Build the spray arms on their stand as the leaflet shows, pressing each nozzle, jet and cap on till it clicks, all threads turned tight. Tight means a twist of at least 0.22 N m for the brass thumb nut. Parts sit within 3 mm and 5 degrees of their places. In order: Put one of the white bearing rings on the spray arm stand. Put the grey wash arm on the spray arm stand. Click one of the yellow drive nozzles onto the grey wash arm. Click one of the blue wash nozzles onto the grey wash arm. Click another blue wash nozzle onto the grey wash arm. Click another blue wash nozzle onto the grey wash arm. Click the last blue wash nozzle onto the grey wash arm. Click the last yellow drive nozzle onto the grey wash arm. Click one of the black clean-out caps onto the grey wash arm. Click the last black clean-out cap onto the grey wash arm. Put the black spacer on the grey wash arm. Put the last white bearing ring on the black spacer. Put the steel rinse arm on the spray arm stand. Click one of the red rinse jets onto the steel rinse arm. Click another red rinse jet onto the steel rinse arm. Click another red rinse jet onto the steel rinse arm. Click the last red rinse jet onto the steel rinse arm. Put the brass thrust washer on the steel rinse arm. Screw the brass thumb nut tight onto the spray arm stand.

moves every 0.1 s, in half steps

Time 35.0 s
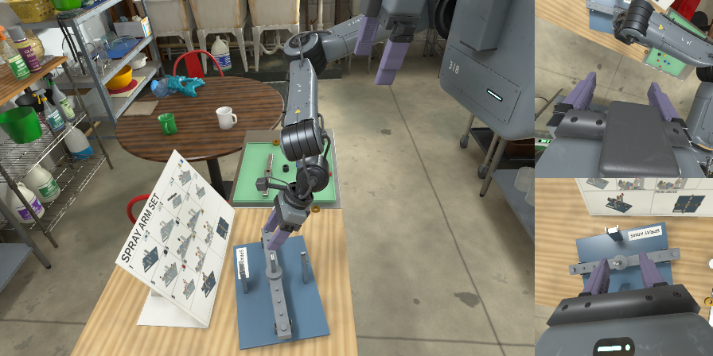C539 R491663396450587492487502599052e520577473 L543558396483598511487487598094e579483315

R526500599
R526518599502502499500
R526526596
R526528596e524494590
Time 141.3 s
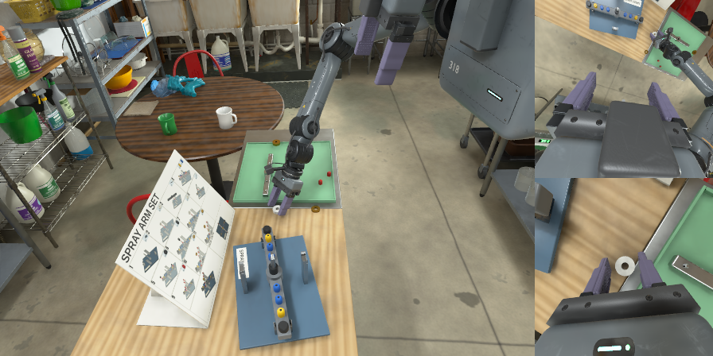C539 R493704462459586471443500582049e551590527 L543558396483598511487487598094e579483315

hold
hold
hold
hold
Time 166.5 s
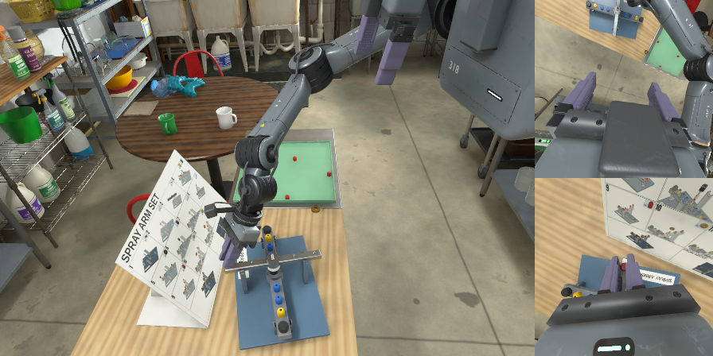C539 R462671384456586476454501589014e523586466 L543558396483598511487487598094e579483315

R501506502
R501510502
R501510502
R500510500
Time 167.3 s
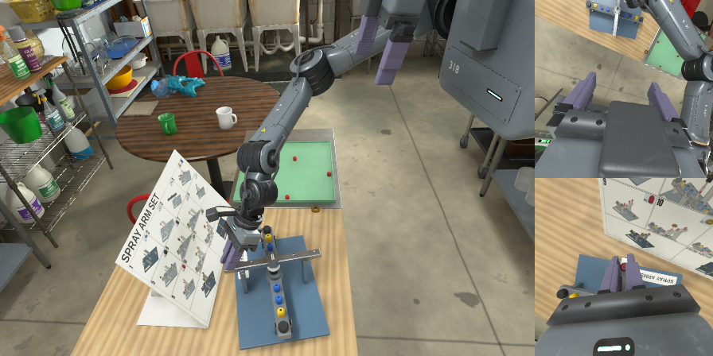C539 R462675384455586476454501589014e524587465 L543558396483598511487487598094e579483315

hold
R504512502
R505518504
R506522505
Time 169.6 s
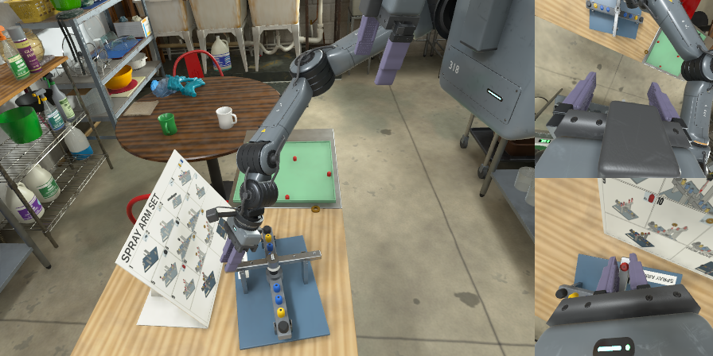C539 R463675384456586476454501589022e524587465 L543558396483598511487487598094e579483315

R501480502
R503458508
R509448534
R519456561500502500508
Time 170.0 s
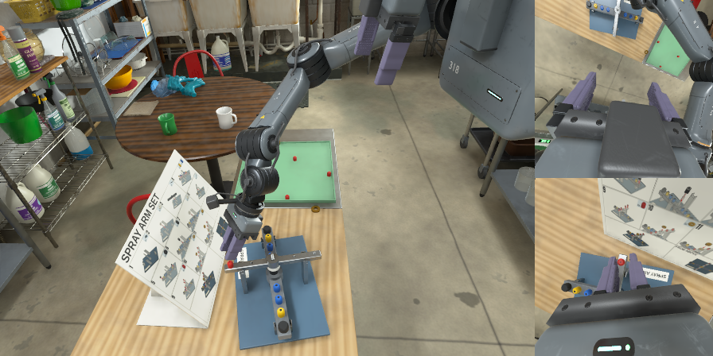C539 R464666389455586476454501589022e523584471 L543558396483598511487487598094e579483315

R525480577500508500500e500486581
R528502582499514498500
R530514588499514498500
R532518597500512500500
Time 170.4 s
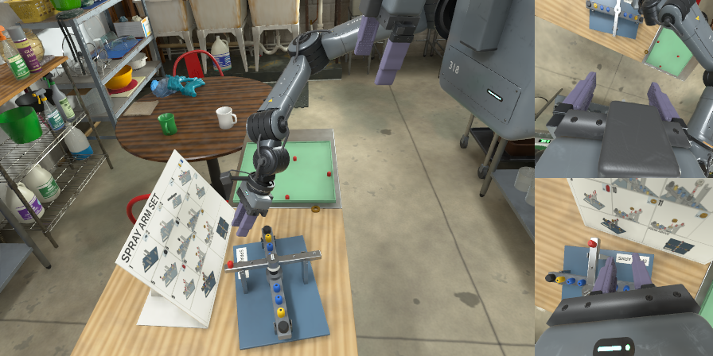C539 R470666405454586479461501592030e524583489 L543558396483598511487487598094e579483315

R532518597500510500500
R532518597502510499500
R532518597502510499500
R532518597500512500500
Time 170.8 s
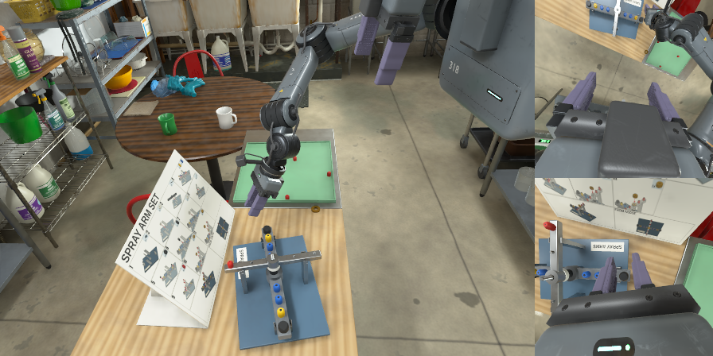C539 R478670430452586484470501595030e531583507 L543558396483598511487487598094e579483315

R533518598500512500500
R532516597500510500500
R532516597500510500500
R533518598500510500500
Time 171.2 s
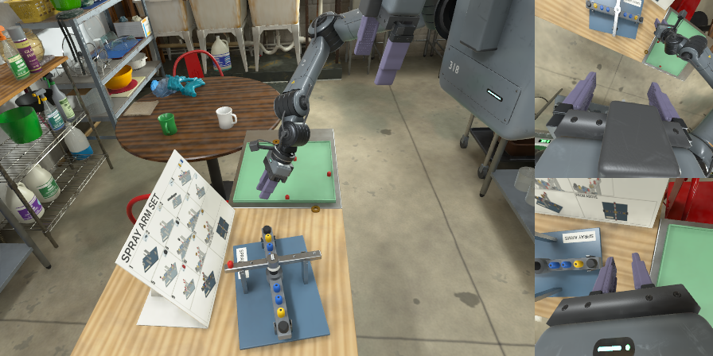C539 R485674451451586488478501598030e542581524 L543558396483598511487487598094e579483315

R532518597500510500500
R532516597500512500500e551476556
R532516597500512500500
R531516598500510500500
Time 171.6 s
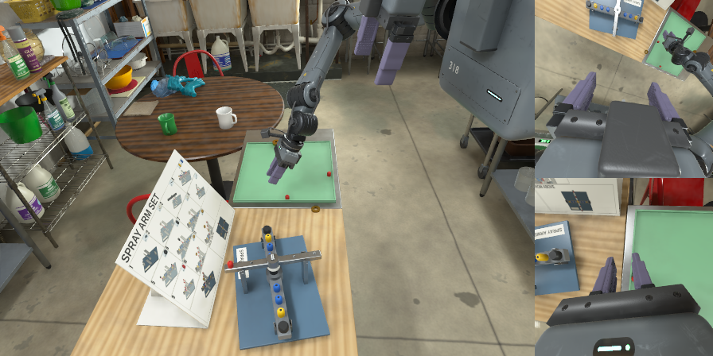C539 R491677470450586492485501599030e554577537 L543558396483598511487487598094e579483315

R533516598500510500500
R533516598500510500500
R532518597500510500500
R532518597500512500500
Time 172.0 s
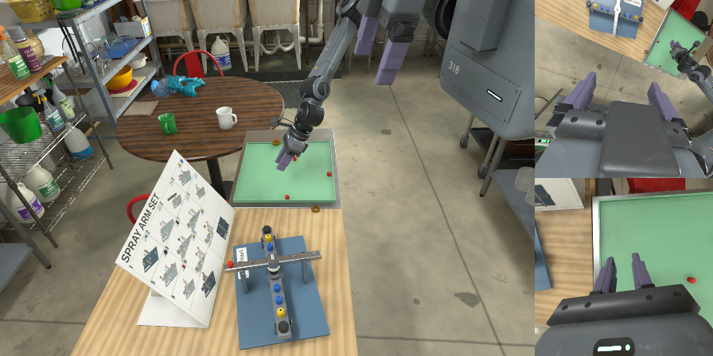C539 R499681494450586496494501600030e566572546 L543558396483598511487487598094e579483315

R533516598500512500500
R533516598500510500500
R533516598500510500500
R532516594500510500500
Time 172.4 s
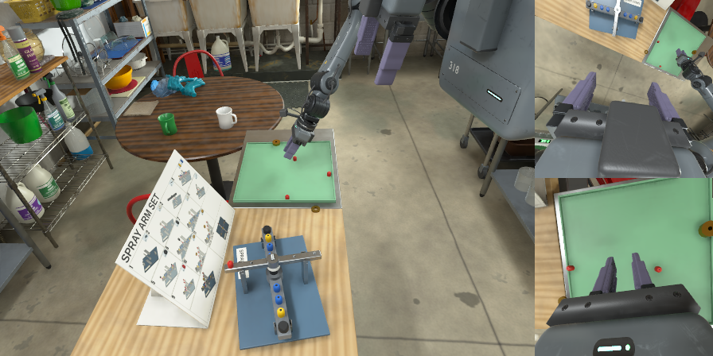C539 R505684513450587500501501600030e577567551 L543558396483598511487487598094e579483315

R530516591500512500500
R527520580500512500500
R519530554
R509536528
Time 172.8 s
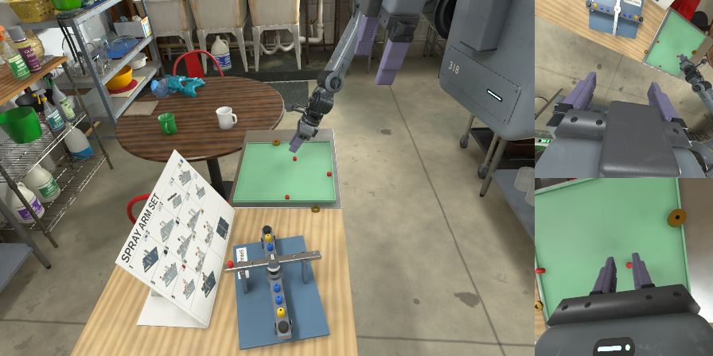C539 R511689530450587503509501600030e581565552 L543558396483598511487487598094e579483315

R503526510
hold
hold
hold
R500518500
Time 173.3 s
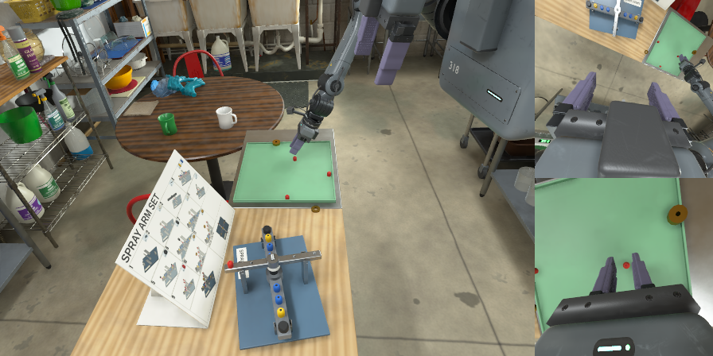C539 R512692532450587503508501600030e580567552 L543558396483598511487487598094e579483315

R500536500
R500542497e475526487
R500536500
R498524501
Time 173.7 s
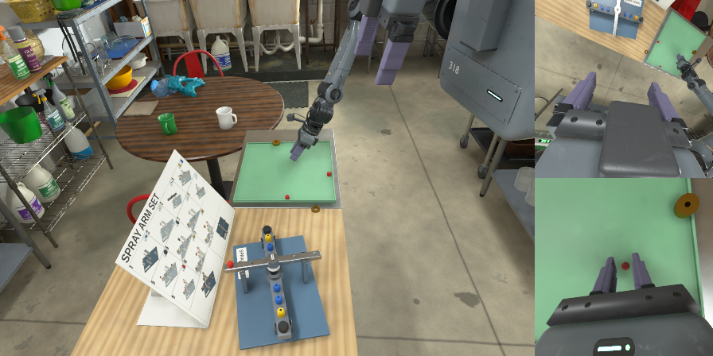C539 R511700532450586503508501600030e575572549 L543558396483598511487487598094e579483315

R500514500
R500506500
hold
hold
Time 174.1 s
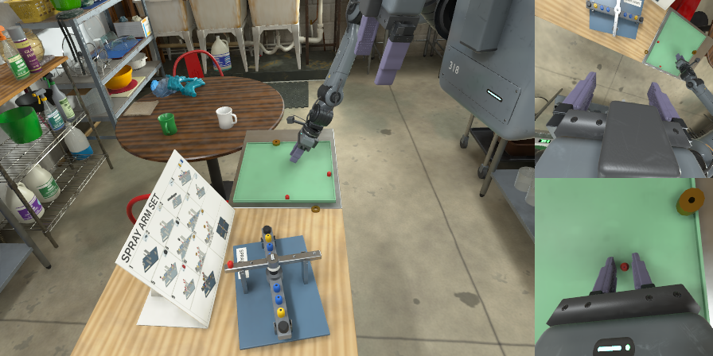C539 R511702532450587504508501600030e574573549 L543558396483598511487487598094e579483315

R502500499500500500470
hold
R500500500
hold
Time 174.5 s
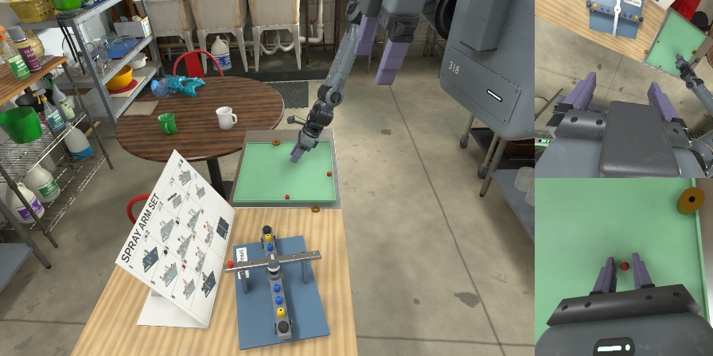C539 R512702532450587504508501600030e574573549 L543558396483598511487487598094e579483315

hold
hold
hold
hold
R499478496
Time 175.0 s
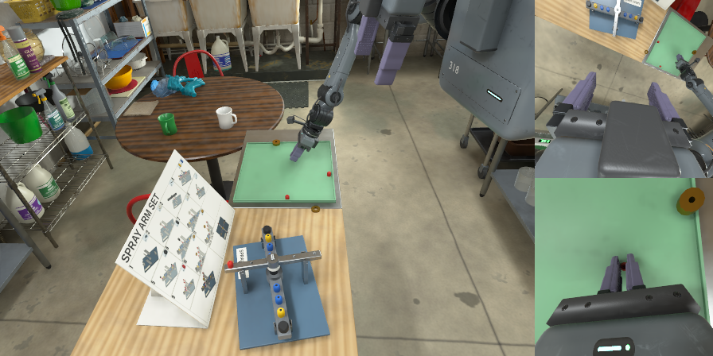C539 R512702531450587503508501600014e574573549 L543558396483598511487487598094e579483315

R496458485
R489456463500496500500
R482464435500492500500
R478472410500490500500
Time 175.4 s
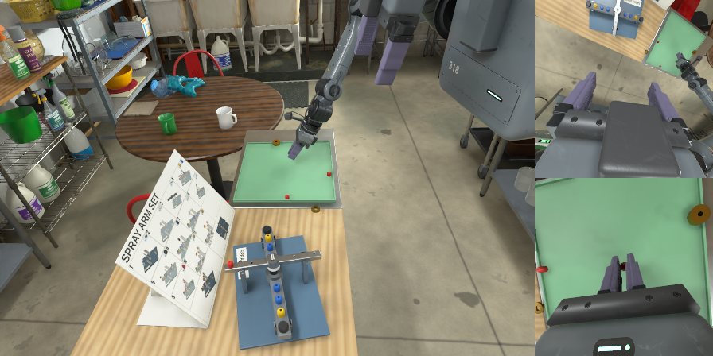C539 R509694524450586502506501600014e576569550 L543558396483598511487487598094e579483315

R475478400500488500500
R474480398500488500500
R474480398500488500500
R474480398500490500500e453516476
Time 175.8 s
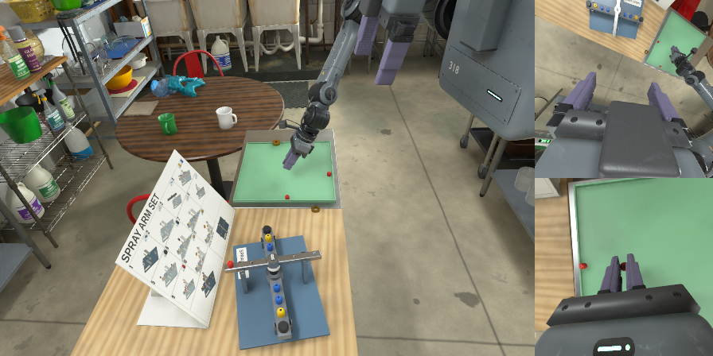C539 R503688499450586497496501600014e570573547 L543558396483598511487487598094e579483315

R473480397499490498500e451516472
R473480397500488500500e454522470
R477482399500488500500e450522465
R477482399500488500500e448524459
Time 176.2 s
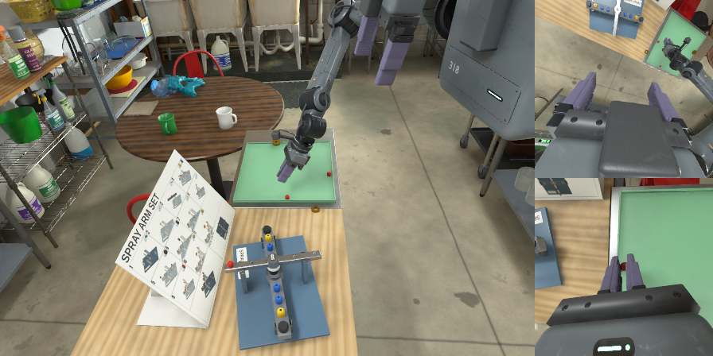C539 R498684476450586493487501599014e559577540 L543558396483598511487487598094e579483315

R473480400500488500500e448522456
R474480398499490498500
R474480398499490498500
R474480398500488500500
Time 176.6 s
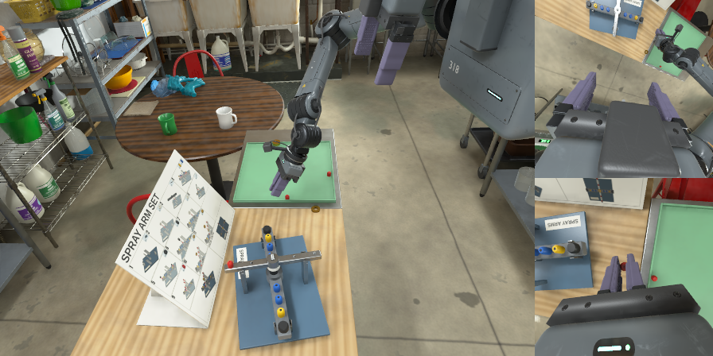C539 R493680456451587489480501598014e548582530 L543558396483598511487487598094e579483315

R474480398500488500500
R474480398500488500500
R474480398500488500500
R477480399500490500500e453510423
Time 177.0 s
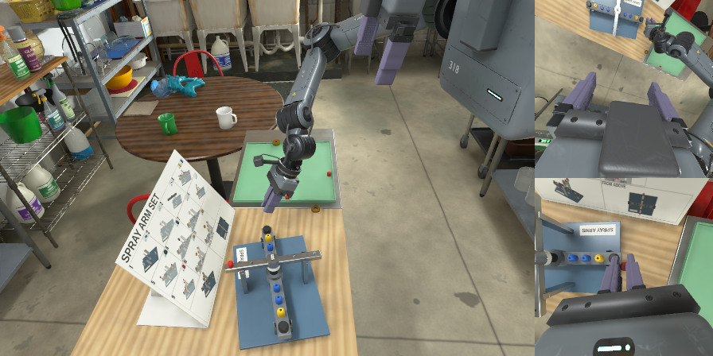C539 R487675431453587484470501595014e537586515 L543558396483598511487487598094e578483315

R476480397500490500500e455506419
R474480398500488500500e462506418
R474480398500488500500e466504417
R476480397500488500500e469500415
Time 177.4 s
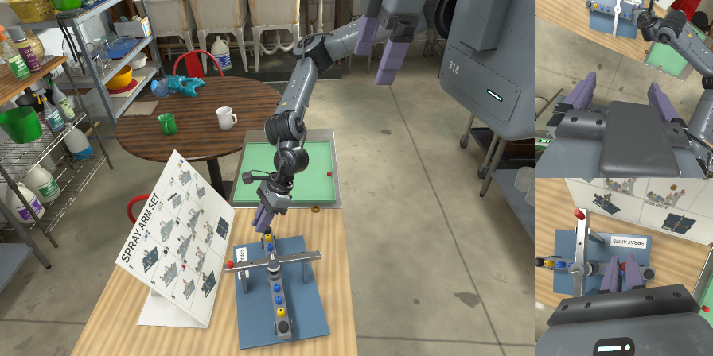C539 R481671408454587480462501592014e528587497 L543558396483598511487487598094e579483315

R477480399500488500500
R476480404498488501500
R479488415498490501500
R486508440500494500500
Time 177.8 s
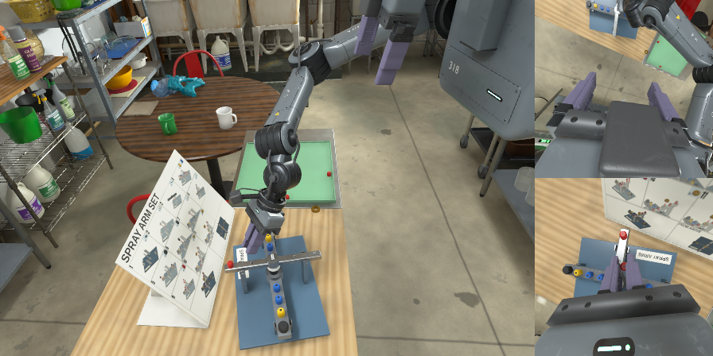C539 R477668390456586476455501589014e524587478 L543558396483598511487487598094e579483315

R491524466
R497522487
R500508497
hold
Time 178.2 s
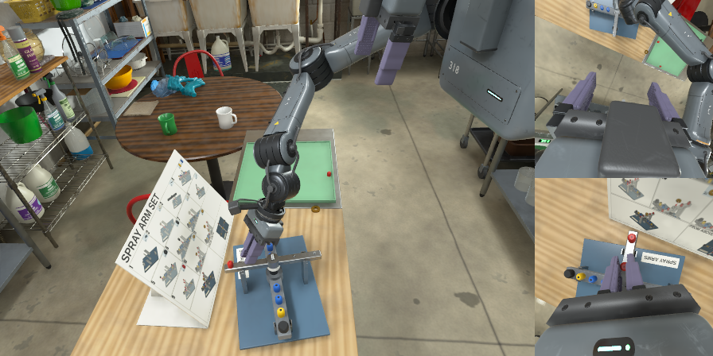C539 R476671386456587476454501589014e524588473 L543558396483598511487487598094e579483315

hold
R501504502
R501508502
R501510502
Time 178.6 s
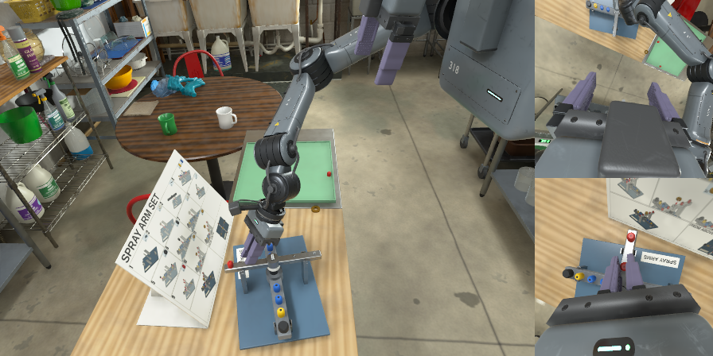C539 R476673386456587476454501589014e525589473 L543558396483598511487487598094e579483315

R500510500
R500512500
R501512502
R501508502
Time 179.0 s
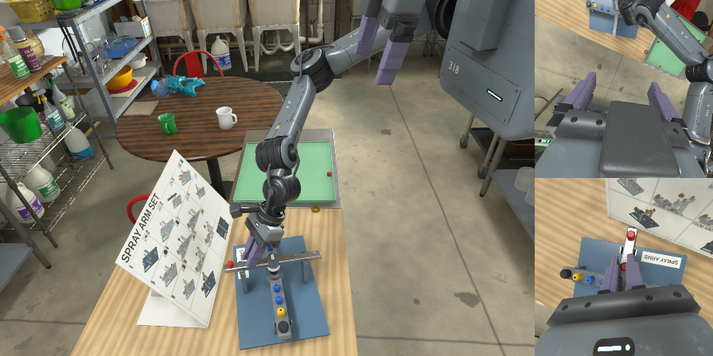C539 R476674386456586476454501589014e525589473 L543558396483598511487487598094e579483315

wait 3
R502510503
R504518505
R505524506
R506528508
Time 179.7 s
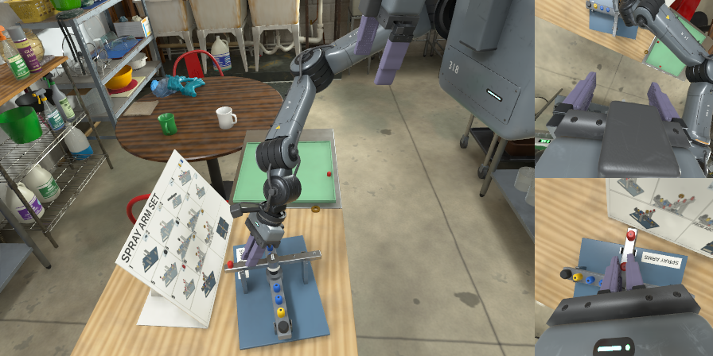C539 R476675386455586475454502589014e525590474 L543558396483598511487487598094e579483315

R507530509
R508526507
R504516505
R501504502
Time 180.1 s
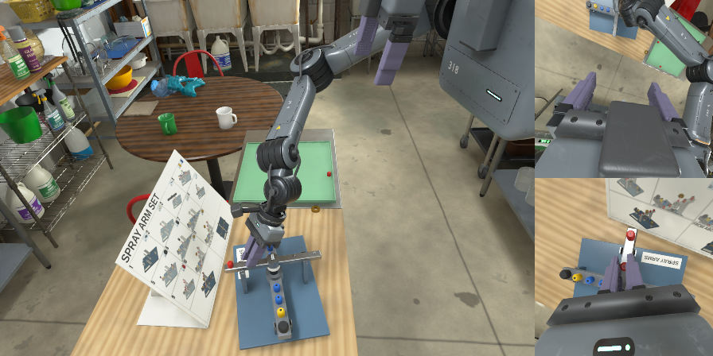C539 R476675386455586475454502589014e525590474 L543558396483598511487487598094e578483315

R501502502
hold
hold
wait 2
R501502502500500500510
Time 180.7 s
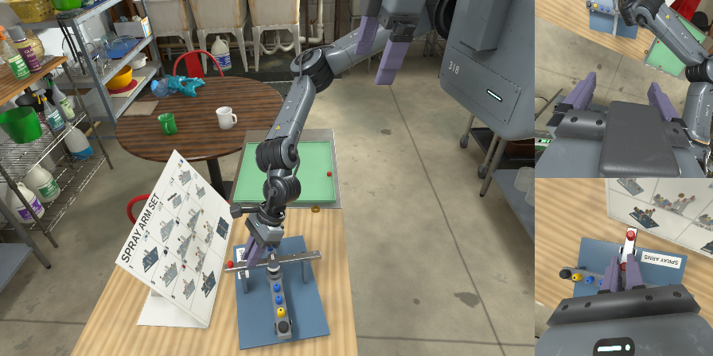C539 R476675386456586476454501589014e525590473 L543558396483598511487487598094e579483315

R501502502500500500508
hold
hold
hold
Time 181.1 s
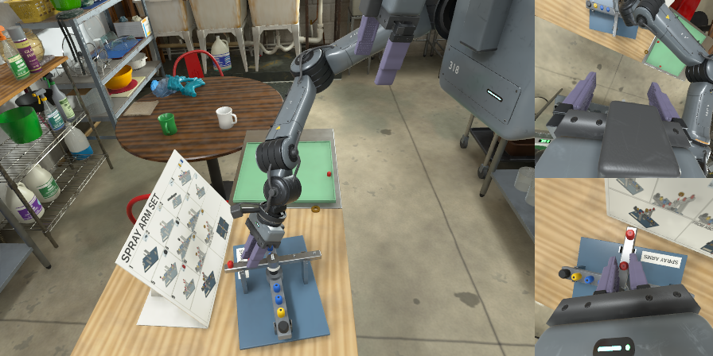C539 R476675386456586476454501589022e525590473 L543558396483598511487487598094e579483315

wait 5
R499498498
hold
hold
hold
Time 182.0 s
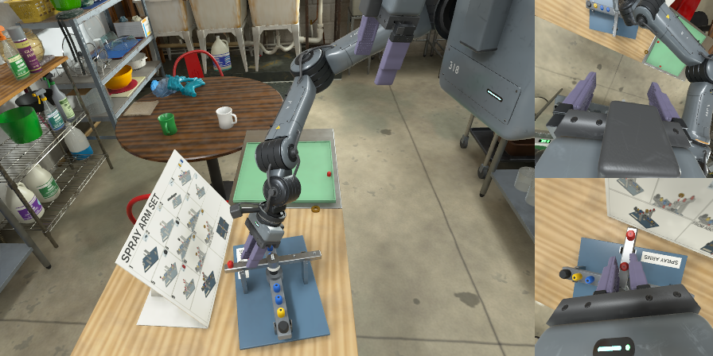C539 R476675386456586476454501589022e525590473 L543558396483598511487487598094e579483315

R502480506
R507460515500500500508
R519466538500504500500
R535486561500510497500
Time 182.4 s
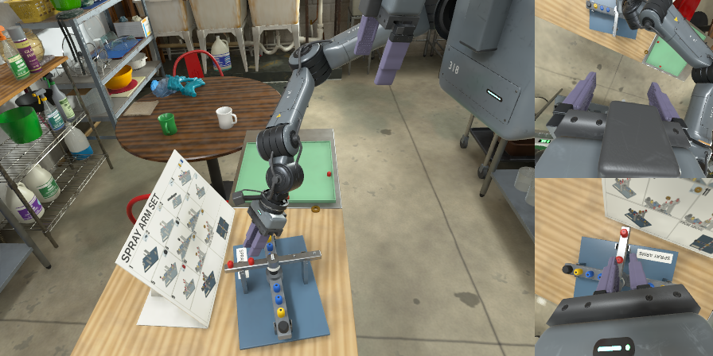C539 R479668392455586477456501590022e524588479 L543558396483598511487487598094e579483315

R547502580500512497500
R549508589500512500500
R551512592501512502500
R554514592500514500500
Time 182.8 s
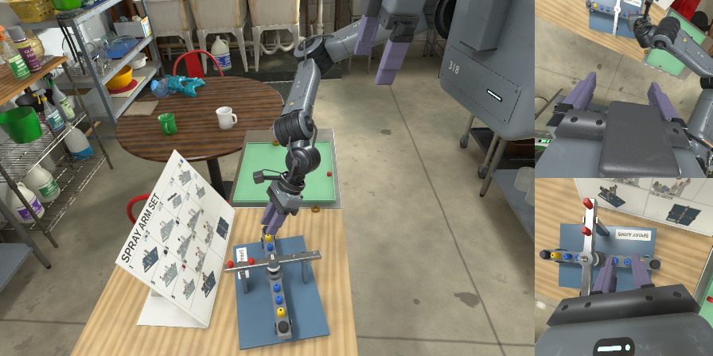C539 R490670411453586481465501594030e529589496 L543558396483598511487487598094e579483315

R551512592500514500500
R551512592502512499500
R551512592502512499500
R551512592500512500500e543482575
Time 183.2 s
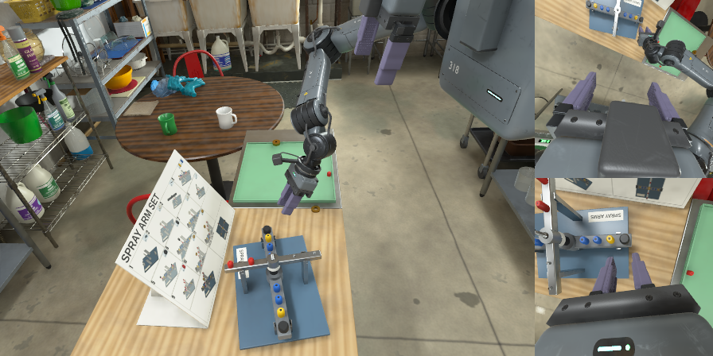C539 R501673432452587486474501597030e538588514 L543558396483598511487487598094e579483315

R551512592500512500500
R550510590500514500500
R553510591500514500500
R552512593500512500500
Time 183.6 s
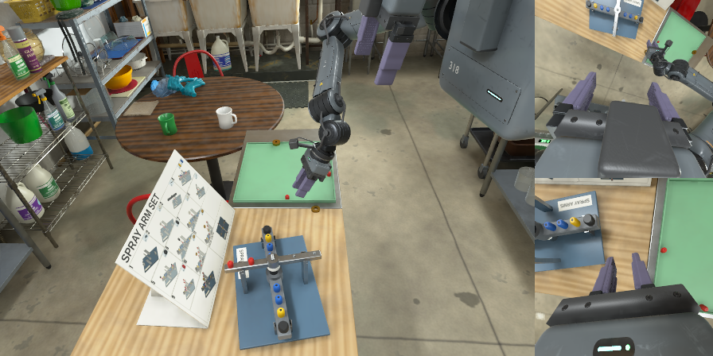C539 R513675452451587491484501599030e549583531 L543558396483598511487487598094e579483315

R552512593500512500500
R551512592500512500500
R551512592500512500500
R551510592500514500500
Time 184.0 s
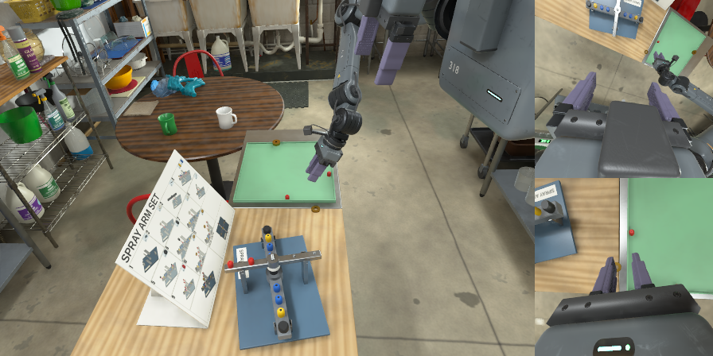C539 R523677470450587495492501600030e565576544 L543558396483598511487487598094e579483315

R552510589501514502500
R550510590501512502500
R548510587500514500500
R544514580500518500500
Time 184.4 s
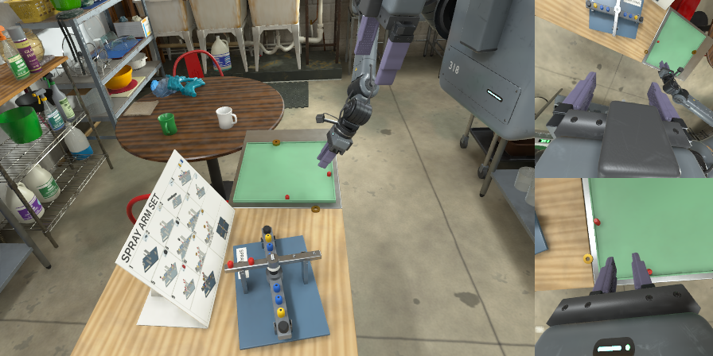C539 R535680492450587502505501600030e579568551 L543558396483598511487487598094e579483315

R540532571500512500500
R535548561
R522554538
R508548514
